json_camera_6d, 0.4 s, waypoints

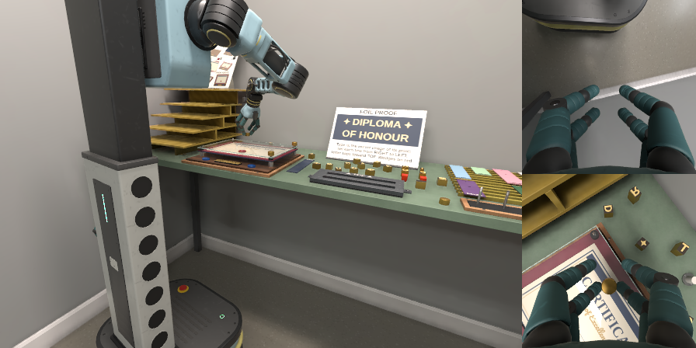R -69 -204 1254, -25 73 64, 87 -12 48, 33, tips 18 -24 131, 19 25 131, -19 17 132, -19 -17 131. L -633 271 1121, -13 98 14, -60 3 -80, 26, tips 18 21 131, 19 -21 131, -19 -21 131, -19 21 131. Base. Camera 1074, 2 -96 -29
{"right": {"position": [-0.069, -0.204, 1.254], "rotation": [-0.424, -0.675, 0.604, 0.871, -0.120, 0.477], "gripper": 0.033, "thumb": [0.018, -0.024, 0.131], "index": [0.019, 0.025, 0.131], "middle": [-0.019, 0.017, 0.132], "ring": [-0.019, -0.017, 0.131]}, "left": {"position": [-0.633, 0.271, 1.121], "rotation": [0.786, 0.189, -0.589, -0.604, 0.029, -0.797], "gripper": 0.026, "thumb": [0.018, 0.021, 0.131], "index": [0.019, -0.021, 0.131], "middle": [-0.019, -0.021, 0.131], "ring": [-0.019, 0.021, 0.131]}, "base": [0.000, 0.000, 0.000]}

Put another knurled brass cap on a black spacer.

{"right": {"position": [-0.135, -0.208, 1.311], "rotation": [-0.459, -0.674, 0.579, 0.849, -0.140, 0.509], "gripper": 0.033, "thumb": [0.019, -0.024, 0.131], "index": [0.019, 0.025, 0.131], "middle": [-0.019, 0.009, 0.129], "ring": [-0.019, -0.009, 0.129]}, "left": {"position": [-0.633, 0.271, 1.121], "rotation": [0.786, 0.190, -0.588, -0.604, 0.031, -0.797], "gripper": 0.026, "thumb": [0.019, 0.021, 0.131], "index": [0.019, -0.021, 0.131], "middle": [-0.019, -0.021, 0.131], "ring": [-0.019, 0.021, 0.131]}, "base": [0.000, 0.000, 0.000]}
